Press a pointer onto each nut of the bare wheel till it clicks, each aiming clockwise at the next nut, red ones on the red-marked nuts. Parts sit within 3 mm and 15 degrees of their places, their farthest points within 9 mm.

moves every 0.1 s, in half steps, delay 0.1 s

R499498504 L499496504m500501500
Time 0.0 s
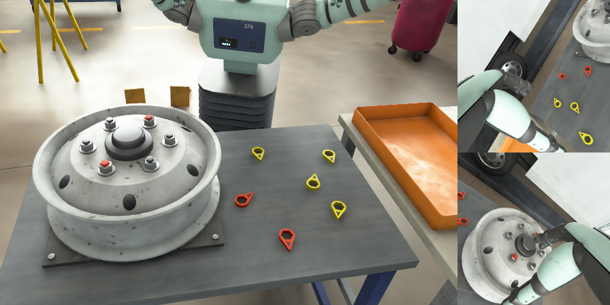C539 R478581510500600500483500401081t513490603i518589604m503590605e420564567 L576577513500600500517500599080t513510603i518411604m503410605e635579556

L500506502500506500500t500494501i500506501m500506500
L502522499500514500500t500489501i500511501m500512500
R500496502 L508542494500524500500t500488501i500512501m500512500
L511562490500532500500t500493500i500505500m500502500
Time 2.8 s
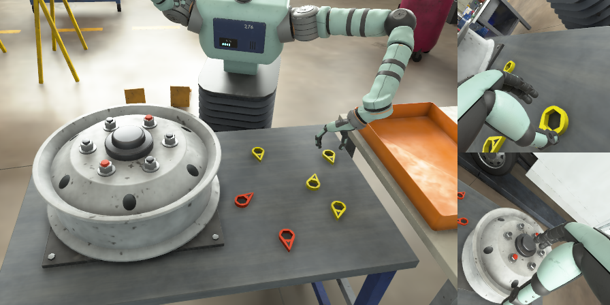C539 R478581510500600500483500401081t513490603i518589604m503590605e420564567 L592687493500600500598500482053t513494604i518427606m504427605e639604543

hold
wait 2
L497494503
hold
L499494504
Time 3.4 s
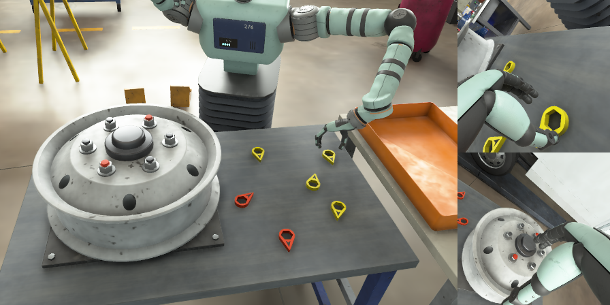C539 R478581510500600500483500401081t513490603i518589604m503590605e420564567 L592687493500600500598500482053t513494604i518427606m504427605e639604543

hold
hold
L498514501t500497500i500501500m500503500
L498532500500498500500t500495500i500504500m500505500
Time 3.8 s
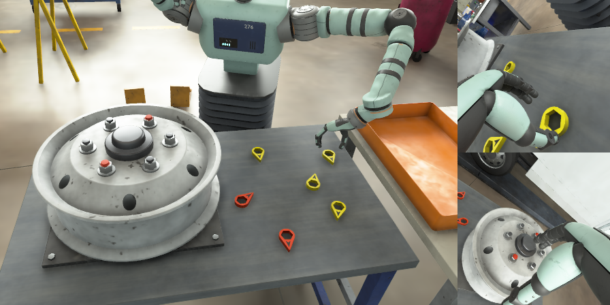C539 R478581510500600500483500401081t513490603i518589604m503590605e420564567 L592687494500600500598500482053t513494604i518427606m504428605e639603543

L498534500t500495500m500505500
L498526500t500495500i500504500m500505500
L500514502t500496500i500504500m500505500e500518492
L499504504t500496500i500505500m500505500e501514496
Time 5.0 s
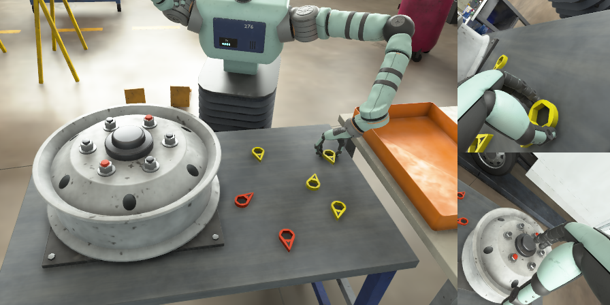C539 R478581510500600500483500401081t513490603i518589604m503590605e420564567 L592695493500600500599500483036t513488605i518441606m504437605e638608540

Lt501484497i500510497
Lt502484497i499511498m500505499
L498488501t501486498i499510498
L498472501t501489498i499508498m500504499
L496452499t501492499i500507499m500503500e509494515
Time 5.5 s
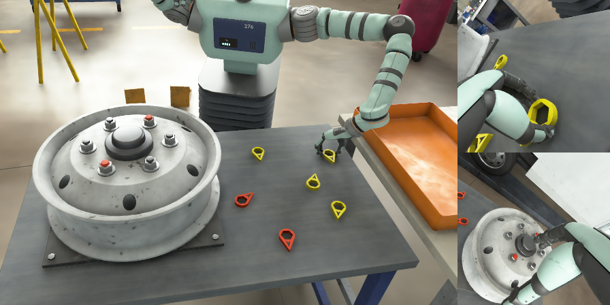C539 R478581510500600500483500401081t513490603i518589604m503590605e420564567 L592694493500600500599500483034t513486604i518441606m503438605e638607540

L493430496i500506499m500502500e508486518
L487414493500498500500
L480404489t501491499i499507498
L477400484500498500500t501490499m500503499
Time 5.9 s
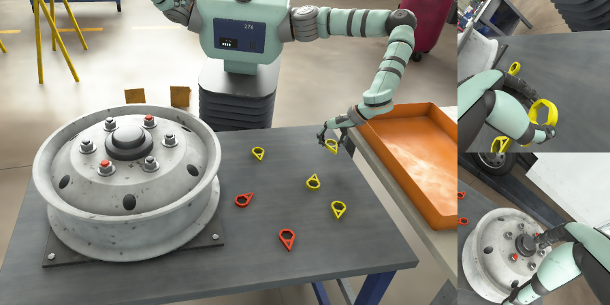C539 R478581510500600500483500401081t513490603i518589604m503590605e420564567 L591681492500600500599500483034t513487604i518441606m503438606e640604545

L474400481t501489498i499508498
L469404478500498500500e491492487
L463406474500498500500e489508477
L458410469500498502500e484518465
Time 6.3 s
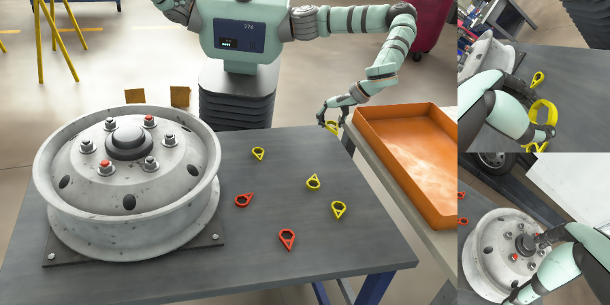C539 R478581510500600500483500401081t513490603i518589604m503590605e420564567 L585659487500600499599500485034t513487604i517441605m503439605e639600545

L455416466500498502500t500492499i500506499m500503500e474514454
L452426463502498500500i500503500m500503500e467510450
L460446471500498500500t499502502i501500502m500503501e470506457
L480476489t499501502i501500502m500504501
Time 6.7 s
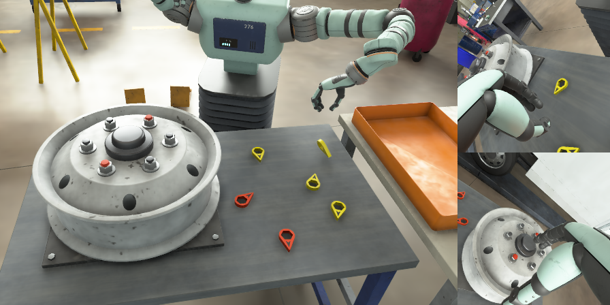C539 R478581510500600500483500401081t513490603i518589604m503590605e420564567 L576641479500600500599500486017t514475603i517450604m503443605e634602537

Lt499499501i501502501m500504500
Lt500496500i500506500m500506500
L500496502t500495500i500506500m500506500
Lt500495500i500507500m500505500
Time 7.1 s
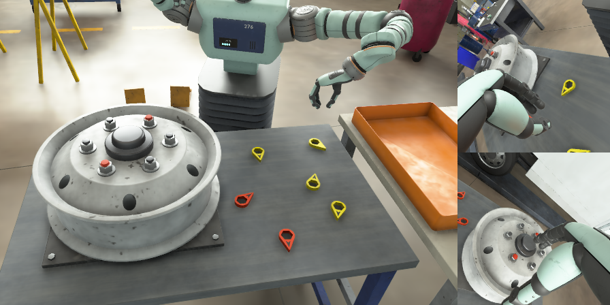C539 R478581510500600500483500401081t513490603i518589604m503590605e420564567 L574639478500600500599500487013t513475604i518451606m503448605e633603535

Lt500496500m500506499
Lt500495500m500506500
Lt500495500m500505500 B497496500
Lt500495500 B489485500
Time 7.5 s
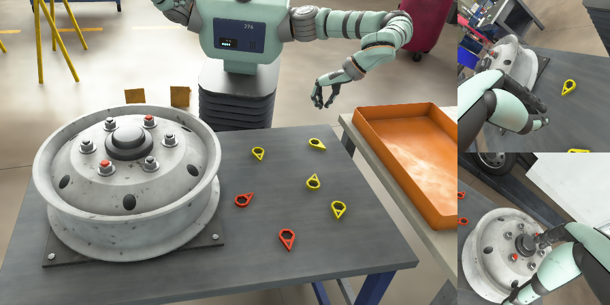C539 R478581510500600500483500401081t513490603i518589604m503590605e420564567 L574639478500600500599500487001t513470604i518458606m503455605e633603534

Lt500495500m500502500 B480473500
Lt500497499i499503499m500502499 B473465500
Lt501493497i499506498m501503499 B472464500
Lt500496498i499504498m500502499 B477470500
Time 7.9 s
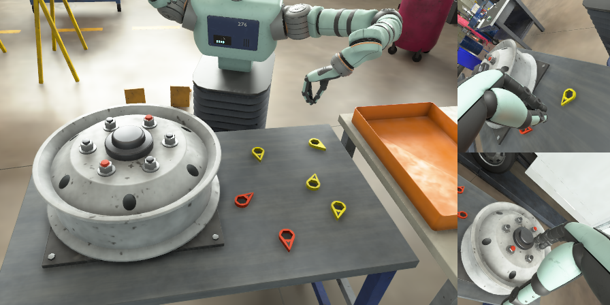C539 R469581519500600500483500401081t513490603i518589604m503590605e411564577 L565639486500600500599500487000t513466605i518457606m503458605e624602544

Lm500501500 B486482500
hold
Lt501495499
hold
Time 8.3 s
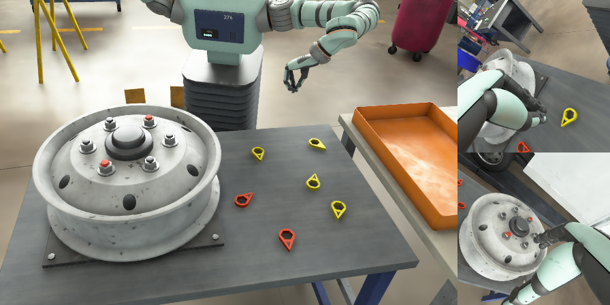C539 R459580529501600500483500401081t513490603i518589604m503590605e404564584 L556638497501600499599499487000t512467604i517460605m503459605e616603552

Lt501495499i501500500
hold
Lt501496499
hold
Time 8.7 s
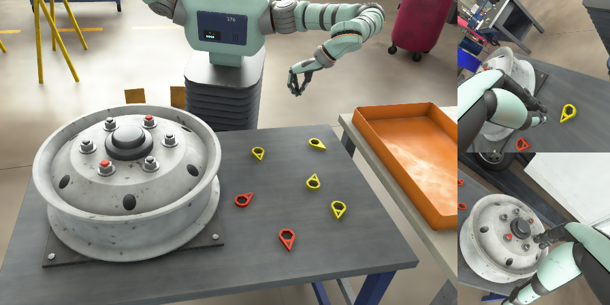C539 R462581526500600501483500401081t513490603i518589604m503590605e404564584 L558639494500600500599500487000t512467605i518460605m503459605e617603552

Lt501497499i500499500
hold
hold
hold
